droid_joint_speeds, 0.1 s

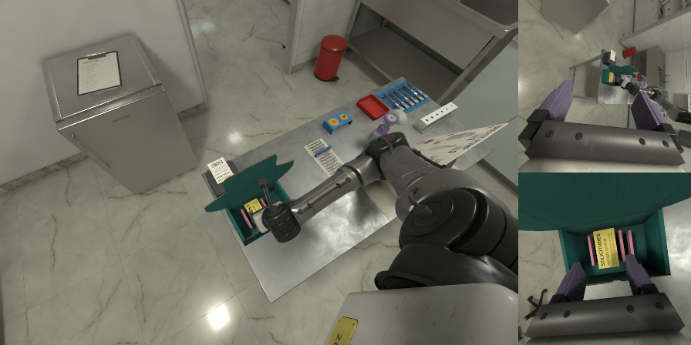R joints 15 53 -66 127 1 -85 96, 335 -259 151, 49 -21 -85, -40 -92 0, 64. L joints 39 102 -41 129 -44 36 0, 392 341 531, 44 -71 -55, -35 -70 62, 94. Torso joints 603. Base. Head -54 62. Camera 198 -52 874, 28 -38 -88, -81 -59 0

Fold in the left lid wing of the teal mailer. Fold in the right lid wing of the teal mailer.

[0.00, 0.00, 0.00, 0.00, 0.00, 0.00, 0.00, 0.32, 0.05, -0.36, -0.16, -0.07, 0.86, -0.99, -0.14, 0.00, 0.002, 0.000, 0.000, 0.00, 0.00, 0.00]
